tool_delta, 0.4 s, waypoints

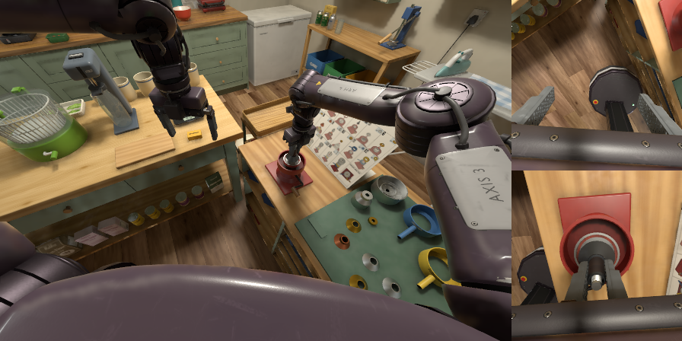R 159 523 474, -1 100 0, 88 0 47, 20. L -171 318 355, 0 100 0, 99 0 -12, 110. Base. Camera 692, 0 81 58, 100 0 0

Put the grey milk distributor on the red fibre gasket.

R500500520500500500492 L500500500500500500500
